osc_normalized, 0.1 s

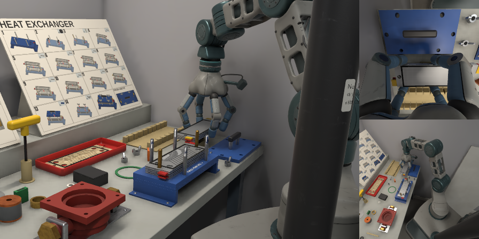R 599 -104 52, 0 0 -100, 20 98 0, 82, tips 0 -50 157, 50 0 157, 0 51 158, -51 0 157. Base. Camera -356 491 369, 85 -45 -26, -46 -89 5

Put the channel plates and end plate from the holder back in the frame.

[0.000, 0.000, 0.013, 0.004, 0.002, 0.000, 0.16, 0.000, 0.000, 0.000, 0.000, 0.000, 0.000, 0.000, 0.000, 0.000, 0.000, 0.000, 0.000, 0.000, 0.000, 0.000]
